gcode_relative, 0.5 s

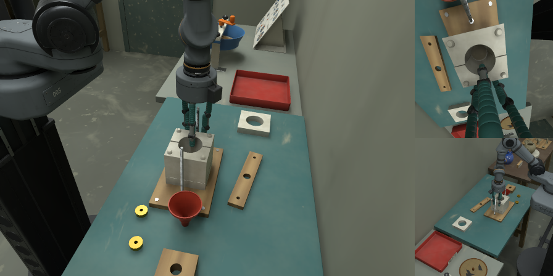R 424 142 117, -1 0 -100, -82 -58 1, 38. Base. Camera 612 -463 628, -19 75 -63, 96 28 5

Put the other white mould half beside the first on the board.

G91 G1 X0.2 Y-0.4 Z-4.0 A0.0 B0.0 C0.0 S28.6
